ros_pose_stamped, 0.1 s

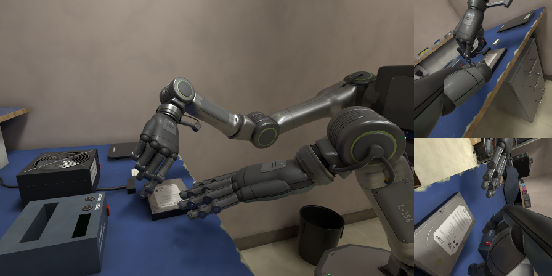R 904 -115 809, 57 3 -82, -5 100 0, 46, tips 18 12 148, 18 99 149, 7 52 89, -12 48 79, -26 47 71. L 722 52 777, 9 -14 -99, -81 57 -16, 53, tips 66 -109 81, 41 -173 112, 7 -187 116, -27 -175 112, -58 -146 99. Camera 920 376 1049, -31 -91 -27, -95 32 2
right_pose: {position: {x: 0.9035, y: -0.1155, z: 0.8090}, orientation: {x: -0.022, y: 0.953, z: 0.006, w: 0.301}}
right_gripper: {position: 0.0461}
right_thumb: {thumb_x: 0.0179, thumb_y: 0.0118, thumb_z: 0.1482}
right_index: {index_x: 0.0183, index_y: 0.0993, index_z: 0.1491}
right_middle: {middle_x: 0.0071, middle_y: 0.0520, middle_z: 0.0888}
right_ring: {ring_x: -0.0118, ring_y: 0.0477, ring_z: 0.0786}
right_little: {little_x: -0.0257, little_y: 0.0467, little_z: 0.0710}
left_pose: {position: {x: 0.7224, y: 0.0518, z: 0.7775}, orientation: {x: -0.455, y: 0.886, z: -0.085, w: 0.008}}
left_gripper: {position: 0.0534}
left_thumb: {thumb_x: 0.0656, thumb_y: -0.1087, thumb_z: 0.0810}
left_index: {index_x: 0.0409, index_y: -0.1729, index_z: 0.1121}
left_middle: {middle_x: 0.0066, middle_y: -0.1868, middle_z: 0.1165}
left_ring: {ring_x: -0.0273, ring_y: -0.1752, ring_z: 0.1124}
left_little: {little_x: -0.0585, little_y: -0.1465, little_z: 0.0988}

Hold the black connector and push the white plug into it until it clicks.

right_pose: {position: {x: 0.9030, y: -0.1156, z: 0.8071}, orientation: {x: -0.021, y: 0.954, z: 0.007, w: 0.300}}
right_thumb: {thumb_x: 0.0172, thumb_y: 0.0114, thumb_z: 0.1482}
right_index: {index_x: 0.0183, index_y: 0.0990, index_z: 0.1490}
right_middle: {middle_x: 0.0076, middle_y: 0.0520, middle_z: 0.0887}
right_ring: {ring_x: -0.0115, ring_y: 0.0477, ring_z: 0.0789}
right_little: {little_x: -0.0251, little_y: 0.0467, little_z: 0.0702}
left_pose: {position: {x: 0.7220, y: 0.0517, z: 0.7759}, orientation: {x: -0.455, y: 0.886, z: -0.085, w: 0.008}}
left_gripper: {position: 0.0540}
left_thumb: {thumb_x: 0.0678, thumb_y: -0.1087, thumb_z: 0.0816}
left_index: {index_x: 0.0409, index_y: -0.1740, index_z: 0.1113}
left_middle: {middle_x: 0.0065, middle_y: -0.1869, middle_z: 0.1163}
left_ring: {ring_x: -0.0273, ring_y: -0.1756, ring_z: 0.1118}
left_little: {little_x: -0.0586, little_y: -0.1470, little_z: 0.0975}
